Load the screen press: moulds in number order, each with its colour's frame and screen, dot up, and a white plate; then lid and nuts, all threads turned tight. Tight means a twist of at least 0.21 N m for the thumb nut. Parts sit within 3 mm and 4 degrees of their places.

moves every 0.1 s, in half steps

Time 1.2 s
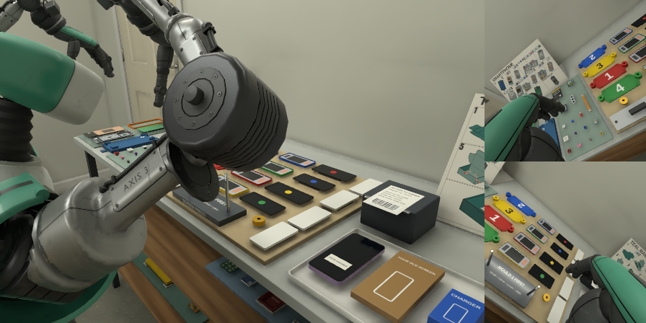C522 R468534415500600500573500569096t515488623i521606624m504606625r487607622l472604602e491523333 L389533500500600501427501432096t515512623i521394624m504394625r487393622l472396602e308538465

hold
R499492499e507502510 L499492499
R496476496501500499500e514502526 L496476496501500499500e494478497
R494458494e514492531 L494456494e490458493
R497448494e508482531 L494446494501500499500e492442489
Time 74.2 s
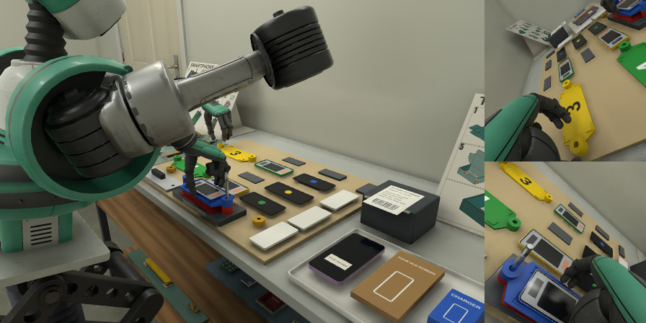C522 R470595445499600497576503565060t515509624i524583625m507584625r490542559l478540553e513512382 L473595552513599490428517567051t515486624i524420626m507421625r490459566l479461559e393548517

Rt500501500r500499504l501499503
hold
R503496500t500498500i500503500m500503500r500500502l500500502
R516484503t500493500i500507500m500507500r500500502
R535470508r500500502
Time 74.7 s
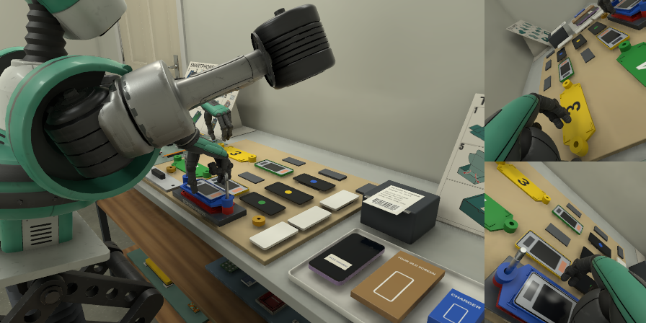C522 R472593446499600497576503565068t515505624i524588625m507589625r490541564l478539558e514512380 L473595552513599489428517567051t515486624i524420626m507421625r490459566l479461559e393548517

R562462516503500500500i500504500r500500502l500500502e508486441
R586462523e506488434
R596474529501500498500l501500501e506498447
R601492533r500499501e507512464
R600506537501500498500e507516480
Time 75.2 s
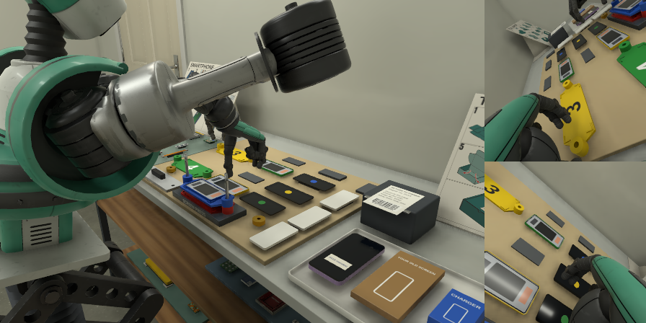C522 R496587453499600498576502565073t515503624i524591625m507591625r490540566l479539559e515510366 L473595552513599490428517567051t515486624i524420626m507421625r490459566l479461559e393548517

R598516539e508520491
R597520537e506520502
R598522539503500497500e506520508
R598522539e503518515
R595522539e503518521
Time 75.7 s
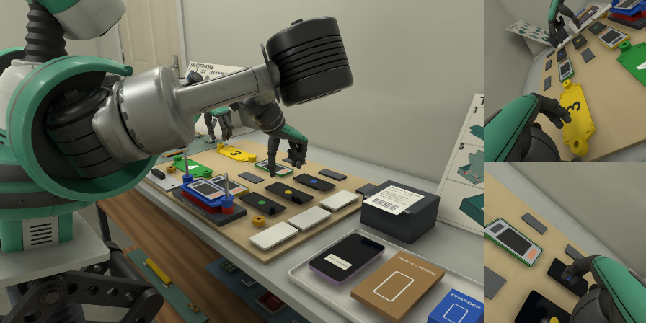C522 R522593464500600499576500565073t515503624i524591625m507591625r490540566l479539559e517515367 L473595552513599490428517567051t515486624i524420626m507421625r490459566l479461559e393548517

R593522539e502520528
R587524537e502524528
R568524528e501520527
R544524519503500497500
R518514510
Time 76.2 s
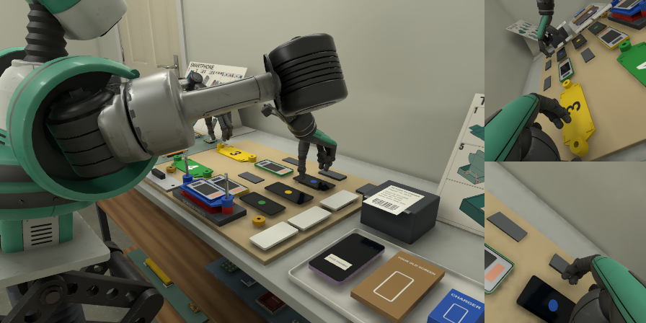C522 R541599471501600500576499565073t515503624i524591625m507591625r490540566l479539559e517521374 L473595552513599490428517567051t515486624i524420626m507421625r490459566l479461559e393549517

R503504503
hold
hold
R500500500
hold
R500508497500498503500t500505500i500495500m500495500
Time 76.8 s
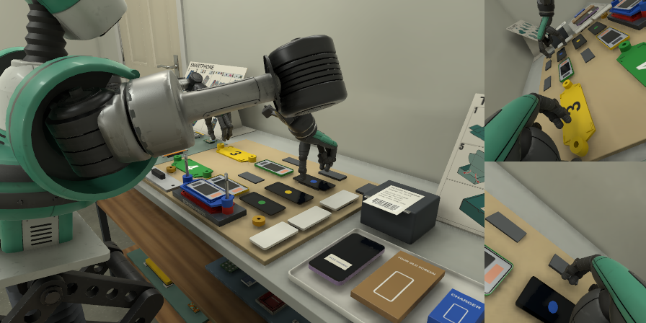C522 R541599471502600501576498565073t515503624i524591625m507591625r490540566l479539559e517521374 L473595552513599490428517567051t515486624i524420626m507421625r490459566l479461559e393549517

R500520497
R501528496t500505500i500495500m500495500
R500530497t500504500i500495500m500495500
R500522497t500504500i500495500m500495500
Rt500504500i500495500m500495500
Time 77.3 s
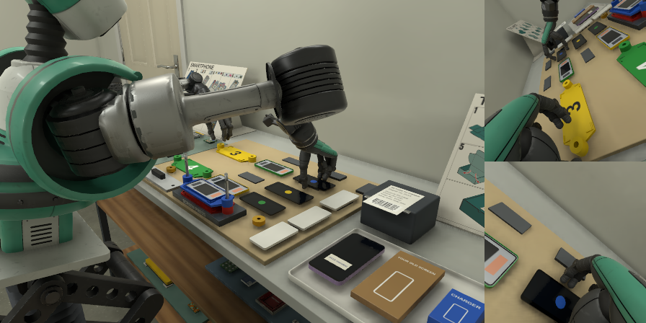C522 R541605471500600501575499566058t515509624i524582625m507582625r490540566l479539559e518524375 L473595552513599490428517567051t515486624i524420626m507421625r490459566l479461559e393549517

Rt500504500i500495500m500495500
R500502500t500504500i500495500m500495500
Rt500505500i500495500m500495500
Ri500495500m500495500
Ri500495500m500495500
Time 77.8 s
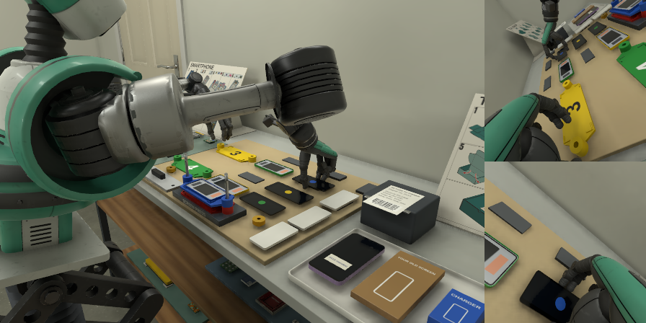C522 R540605471500600501575499566049t515511624i524575626m507575626r490540566l479539559e518525375 L473595552513599490428517567051t515486624i524420626m507421625r490459566l479461559e393548517

Rt501500500i500499500m500498500
Rt501505499i500498499
Rt501510499i500496499m499497499r500500497l500500498
Rt501514499i499495499m499495498
Ri499494499r500500497l501500497
Rt501513499i499493499m500494499r500500497
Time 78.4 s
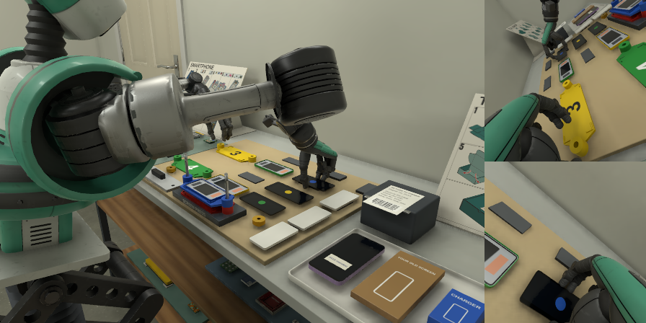C522 R540605471500600501575499566047t515513624i524574625m506574625r490540563l479539557e518525375 L473595552513599490428517567051t515486624i524420626m507421625r490459566l479461559e393549517

R493492496r500500497l501501498
R480476493t500513499r500500497l500500498
R456466484e498474480
R427468475r500501497l500500498e498474477
R407476468e498478477
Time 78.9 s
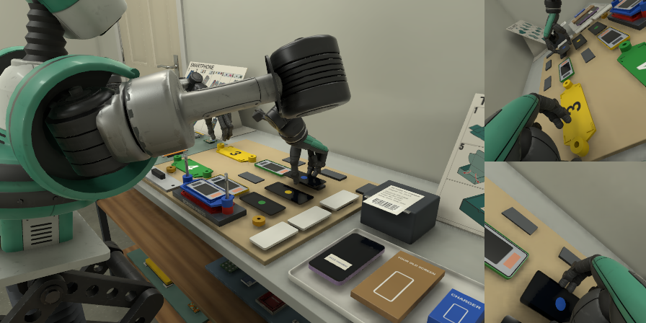C522 R531600468501600501575499566047t514513624i523574625m506574625r490540559l479540554e518520371 L473595552513599489428517567051t515486624i524420626m507421625r490459566l479461559e393548517

R401482466499502502500e498480480
R401484466m500494498r500501498l500501498e498484487
R401484466e497484495
R399482464e495484503
R398484463r499501499l500501499e495486509
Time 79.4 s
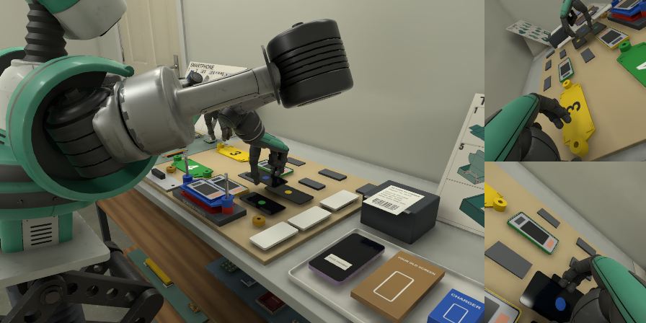C522 R505596458500600500576500565047t514512624i523574625m506574625r490541556l478541551e517516367 L473595552513599489428517567051t515486624i524420626m507421625r490459566l479461559e393549517

R398482466e494486513
R398484466e491482526
R399484467
R401484469
R417492471
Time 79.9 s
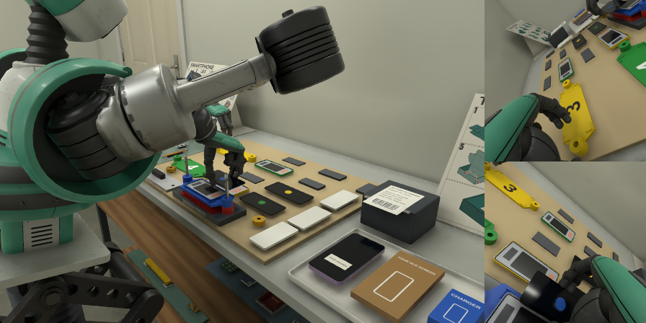C522 R478591449500600500576500565047t514512624i523574625m506574625r490542556l478542551e515512374 L473595552513599490428517567051t515486624i524420626m507421625r490459566l479461559e393549518

R440508478
R467512490
R487508497
hold
hold
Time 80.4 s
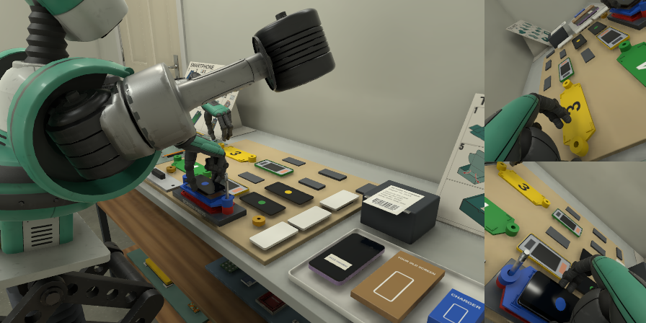C522 R470593446500600500576501565047t514512624i523574625m506574625r490542556l478542551e514513381 L473595552513599490428517567051t515486624i524420626m507421625r490459566l479461559e393549518

hold
R500504500500502500500
R500510500
R500510500
hold
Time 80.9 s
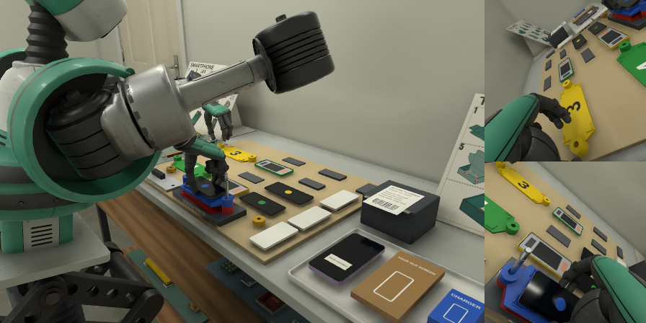C522 R470595446499600500577501564047t514512624i523574625m506574625r490542556l478542551e514514381 L473595552513599490428517567051t515486624i524420626m507421625r490459566l479461559e393549518

hold
Rt501510499i500495499m500496499r500501500
Rt500503500i500498500m500499500
Rt500499500i500501500m500501500r500499500
Rt500499500m500501500r500499500
Rt500499500i500502500m500502500
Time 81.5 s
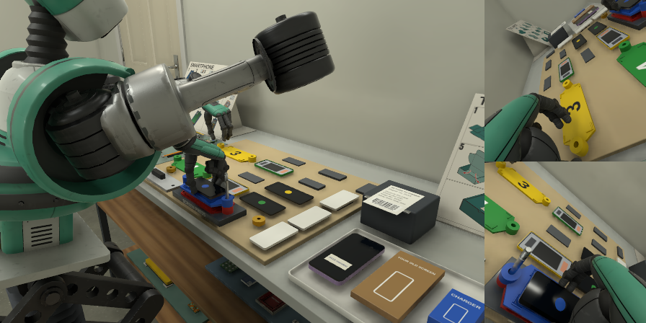C522 R470595446500600499577501564050t514510624i524575625m507576625r490542556l478542551e514514381 L473595552513599490428517567051t515486624i524420626m507421625r490459566l479461559e393549518

Rt500498500i500503500m500502500
Rt500496500i500504500m500504500
Rt500499500i500506500m500505500r500499502l500499503
Rt501502500r500499506
Rm500503500l501498506
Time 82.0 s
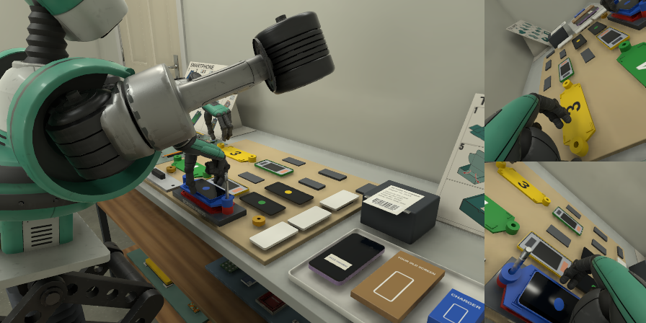C522 R470595446499600499577501564057t515509624i524582625m507581625r490540560l478541554e514514381 L473595552513599490428517567051t515486624i524420626m507421625r490459566l479461559e393549518

Rl501499504
Rt500501500r500500502l500500503
Rt500501500r500500502l500500502
Rr500500502l501499502
Rr500500502l501500501
R503498500t500497500i500503500m500503500r500500502l500500501
R516488500502508501500t500493500i500507500m500507500r500500502l500500501
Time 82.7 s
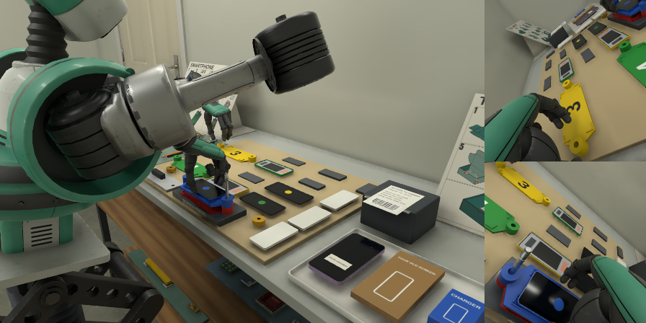C522 R470594446500600499577501564058t515511624i524583625m507583625r490540565l479539559e514514381 L473595552513599490428517567051t515486624i524420626m507421625r490459566l479461559e393549518

R533476502500518500500e501484480
R551472501500528500500e498482477
R564472502500534500500t500499500
R571476500500538500500
R574474502500538497500
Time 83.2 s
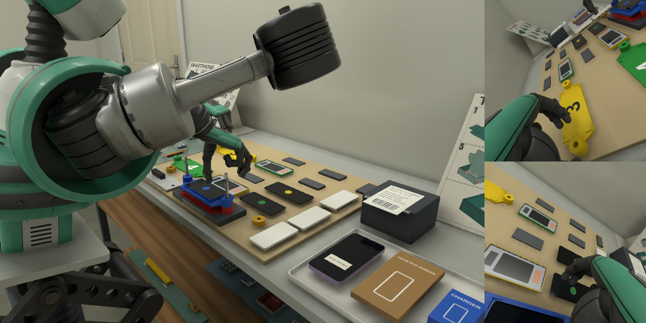C522 R484588446499600500591501542070t515504624i524589625m507589625r490540566l479539560e515511374 L473595552513599490428517567051t515486624i524420626m507421625r490459566l479461559e393549517

R572480501500538497500
R568488500500538500500
R569498498500538500500e500502497
R571504497500538497500
R569508496500538497500
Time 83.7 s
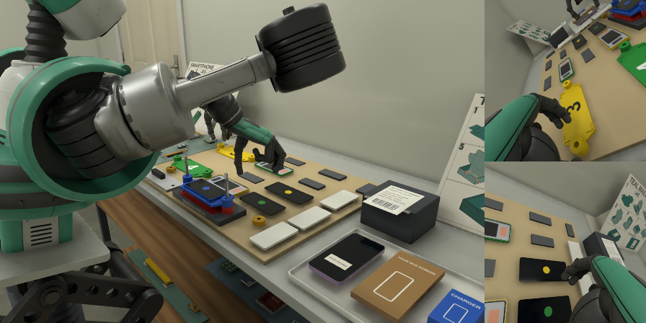C522 R503586447500600500600500508070t515504624i524589625m507589625r490540566l479539560e515512372 L473595552513599490428517567051t515486624i524420626m507421625r490459566l479461559e393549517

R568514494500538500500
R568516494500540500500
R568516494500538497500
R566514496500538497500e501508511
R566514496501538498500
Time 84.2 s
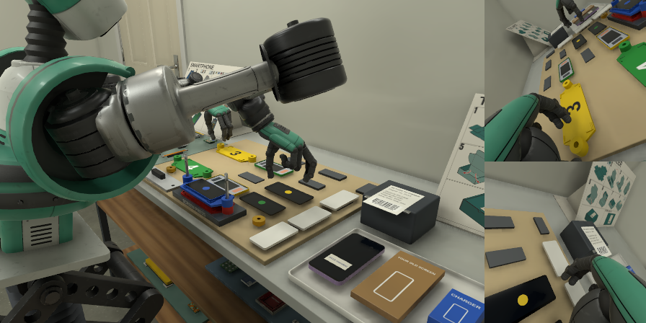C522 R522590445501600500596499473070t515504624i524589625m507589625r490540566l479539560e516516373 L473595552513599490428517567051t515486624i524420626m507421625r490459566l479461559e393549517

R566514496501538498500
R568516494500538500500
R569514496500538500500
R568514494501538498500
R565514495501538498500
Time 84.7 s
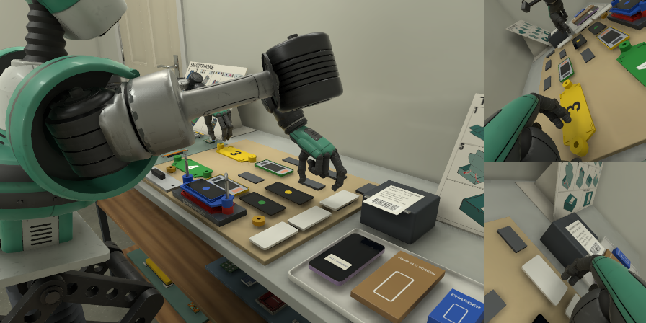C522 R541594444501600500580499441070t515504624i524589625m507589625r490540566l479539560e517521378 L473595552513599490428517567051t515486624i524420626m507421625r490459566l479461559e393548517

R562514495501536498500
R549518497500528500500e495516527
R534520497500518500500e496514523
R517514499500510497500e497508513
hold
